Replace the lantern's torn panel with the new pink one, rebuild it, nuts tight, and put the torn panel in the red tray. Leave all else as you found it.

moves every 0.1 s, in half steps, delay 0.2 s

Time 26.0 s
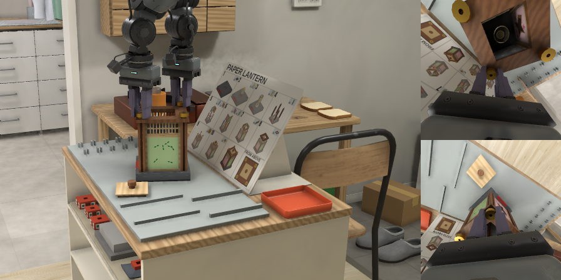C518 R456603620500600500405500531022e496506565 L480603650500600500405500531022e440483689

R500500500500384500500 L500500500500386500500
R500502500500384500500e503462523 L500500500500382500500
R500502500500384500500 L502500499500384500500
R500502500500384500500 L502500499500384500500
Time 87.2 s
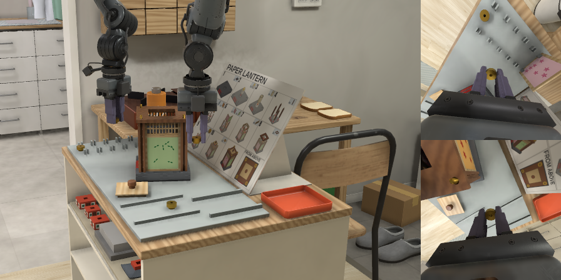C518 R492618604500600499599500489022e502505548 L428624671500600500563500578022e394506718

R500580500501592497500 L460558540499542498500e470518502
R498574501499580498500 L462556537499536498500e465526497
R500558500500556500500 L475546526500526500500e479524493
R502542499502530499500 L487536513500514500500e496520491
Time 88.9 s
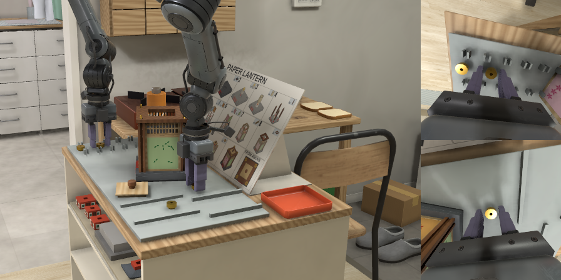C518 R491642604500600500549500413035e491524548 L416642683500600500590500544035e387511718

R469402491500514500500 L534406501500516500500e503442523
R461392488500518500500 L540398500500522500500
R456388488500522500500e525460470 L547392499500524500500
R453392495498524501500 L547392499501524502500
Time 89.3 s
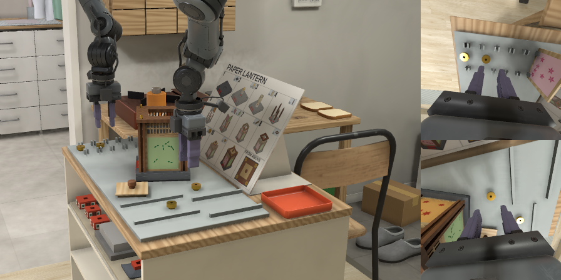C518 R485622602500600501540500408049e498516539 L423623683501600500594499534031e386500723

R456404520498522501500e517460525 L547396501501524502500
R459420547498522501500e517446565 L543404501501522502500
R458438573498522501500e512436599 L532426502501516502500
R462452584498520501500e501432614 L520454499500510500500
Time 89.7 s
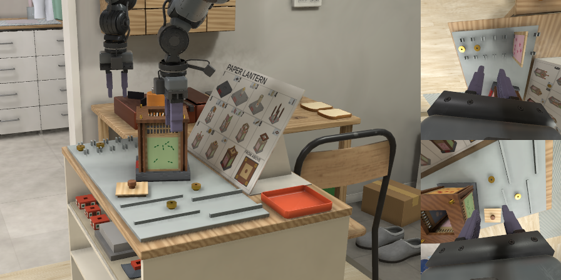C518 R477602605501600501526501403049e501509539 L432602683501600500598499518031e387491725

R472466570498514501500e493450589 L508478498
R485478546498510501500e491472554 L502492499498502501500
R492490520 L501500497
R497498508
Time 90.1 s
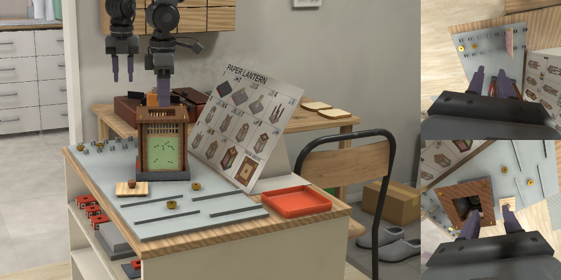C518 R470593620500600500513500401049e502496560 L435593683500600500599499512031e389485726

hold
R500500500
hold
hold
hold
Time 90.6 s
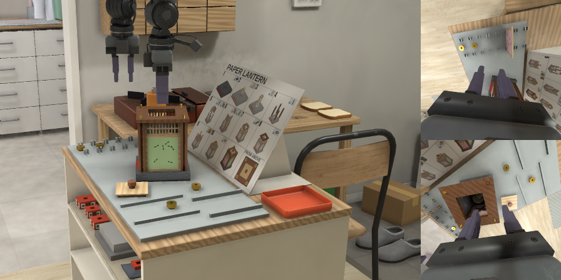C518 R469592622500600499512499401049e501495563 L436593683500600500599500512031e389485726

R500510500
R499522498
R499536498
R502542499
R500542500
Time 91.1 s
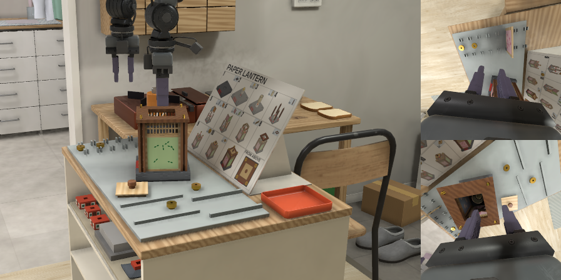C518 R469595622500600500512500401049e500497563 L436593683500600500599500512031e389485726

R500538500502500499500
R500530500
R500518500
R500508500
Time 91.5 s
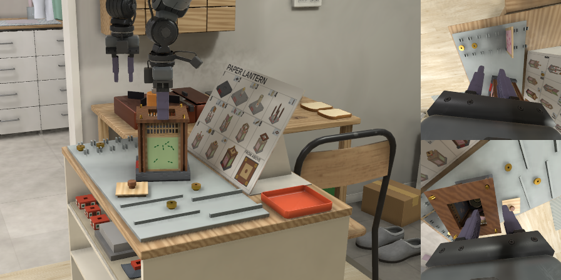C518 R469604622500600500512500401049e499502563 L436593683500600500599500512031e389485726

hold
R500500500
R500500500500500500460
R500500500500500500460
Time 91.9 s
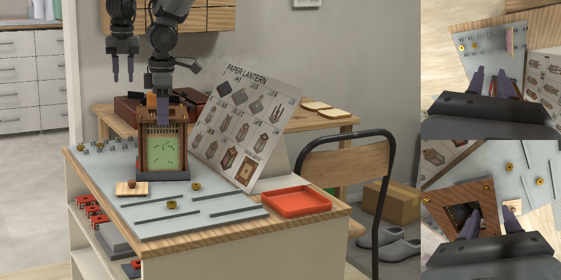C518 R469606622500600500512500401049e498503563 L436593683500600500599500512031e389485726

R500500500500500500460
hold
R500500500500500500460
hold
hold
